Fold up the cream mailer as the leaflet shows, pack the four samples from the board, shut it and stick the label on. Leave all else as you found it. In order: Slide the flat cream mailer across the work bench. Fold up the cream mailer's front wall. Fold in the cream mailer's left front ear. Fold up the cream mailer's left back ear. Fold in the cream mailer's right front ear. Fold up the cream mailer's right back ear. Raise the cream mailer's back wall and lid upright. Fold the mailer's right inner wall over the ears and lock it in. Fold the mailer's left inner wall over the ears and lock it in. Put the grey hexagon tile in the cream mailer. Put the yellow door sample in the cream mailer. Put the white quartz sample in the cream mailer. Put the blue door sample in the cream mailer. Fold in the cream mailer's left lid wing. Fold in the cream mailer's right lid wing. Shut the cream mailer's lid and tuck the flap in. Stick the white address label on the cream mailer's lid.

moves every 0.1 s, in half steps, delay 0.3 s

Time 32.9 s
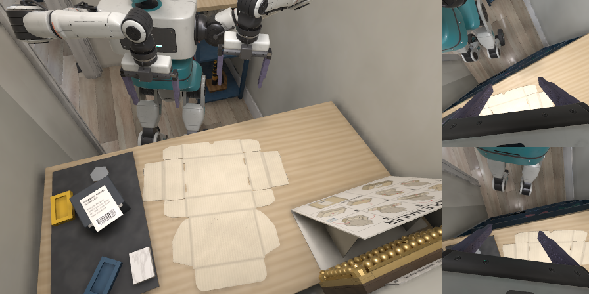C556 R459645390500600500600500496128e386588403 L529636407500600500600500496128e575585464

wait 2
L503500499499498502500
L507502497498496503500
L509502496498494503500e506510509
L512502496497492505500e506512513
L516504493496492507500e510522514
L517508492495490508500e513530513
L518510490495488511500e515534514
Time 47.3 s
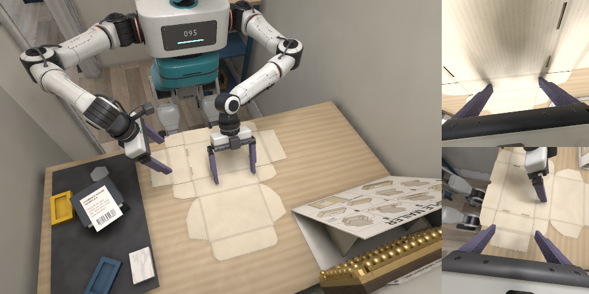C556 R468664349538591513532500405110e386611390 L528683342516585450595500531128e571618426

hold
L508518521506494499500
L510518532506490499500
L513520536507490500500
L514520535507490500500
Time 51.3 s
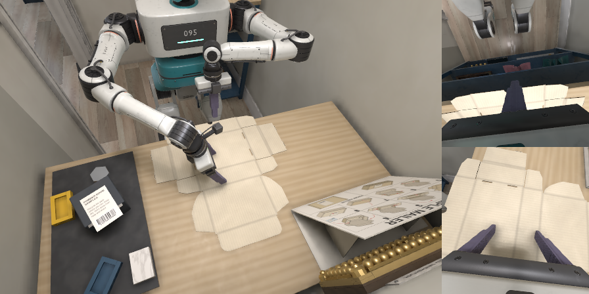C556 R513684351539591513531500405110e423618381 L509683411507598479595500531000e579614432

L506508483488500497500
L504496486490500496500
L504478486492500497500
L506462487492500497500
L509456478490500496500e501462506
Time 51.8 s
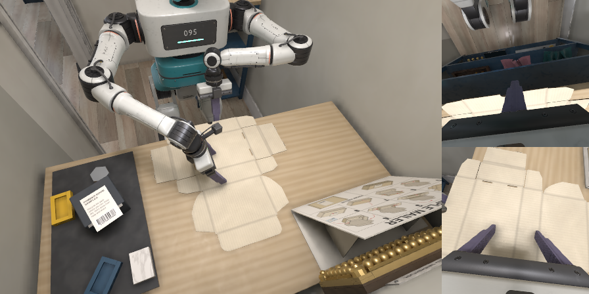C556 R513684351540591513531500405110e423618381 L511690408510594468596500529000e580617432

L510456469488500497500e499464506
R497544501 L513456456483498497500e503474507
L516462448480498497500
L517474447485500502500
L516484448490500508500
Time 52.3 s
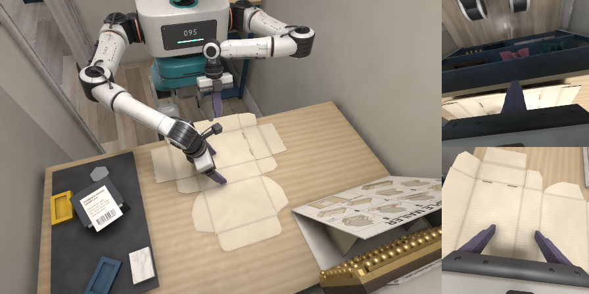C556 R513684350540591513531500405110e423618381 L513680405512591460596500529000e579611433

L516492448499500513500
L516500448504500517500
L517510450510500518500
L517518454515502521500
L514524459515504521500
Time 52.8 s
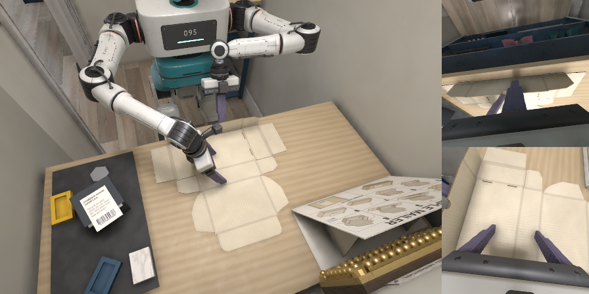C556 R513684350540591513531500405110e423618381 L516675393506588453595508529000e584609437

L513528468517504518500
L509526478519502512500
L508528479517502506500
L508534479512502503500
L510536480508500503500
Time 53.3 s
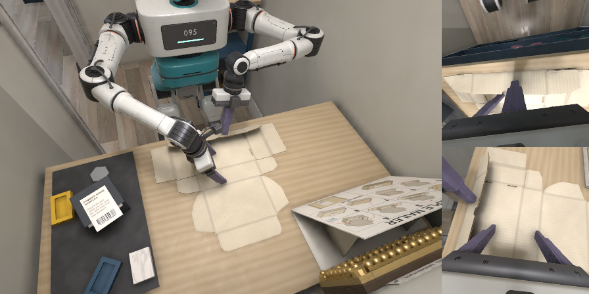C556 R513684350540591513531500405110e423618381 L518678385489594467594521528000e591616443

L508536484506500501500
L508534484
hold
hold
hold
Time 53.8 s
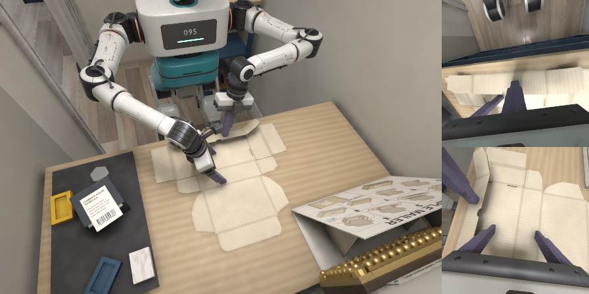C556 R513684350540591513531500405110e423618381 L519679384486596475594521528000e591617442

hold
hold
hold
hold
hold
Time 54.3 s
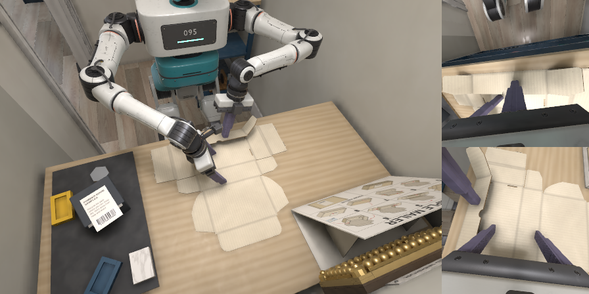C556 R513684350540591513531500405110e423618381 L519680383486596475594521528000e591618442

hold
hold
hold
hold
hold
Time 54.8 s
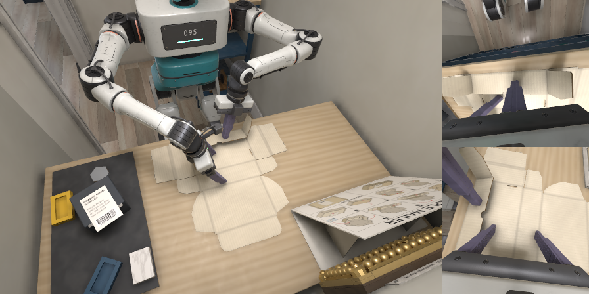C556 R513684350540591513531500405110e423618381 L519681383486596475594521528000e590618441

hold
L498486515493498489500
L493460541488496478500
L497466569494498480500
L511484580504500486500
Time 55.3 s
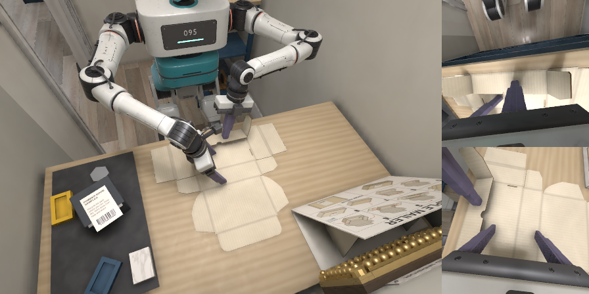C556 R513684350540591513531500405110e423618381 L519681383487596474594520529000e590618441

L537502577508500491500
L562514567509500494500e544496554
L578518556508500495500
L582518542
L574514518505500503500
